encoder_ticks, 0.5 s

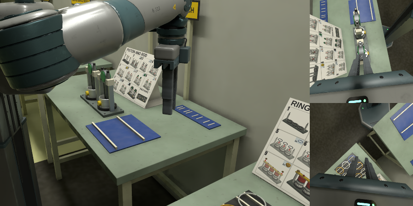R joints 106 66 -91 117 102 -99 74, 499 -378 328, 0 0 -100, 39 92 0, 26. L joints 103 134 -87 127 113 -95 -65, 175 552 266, 19 -36 -91, -88 -47 0, 12. Torso joints 805. Base. Camera 396 -1015 604, 10 92 -38, 100 -10 1
3255,2801,1013,3375,3207,922,2891,26,3215,3568,1063,3490,3334,962,1312,12,805,0,0,2048

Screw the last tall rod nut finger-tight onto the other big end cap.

3255,2801,1013,3376,3207,922,2891,26,3216,3571,1056,3490,3330,965,1307,0,805,0,0,2048
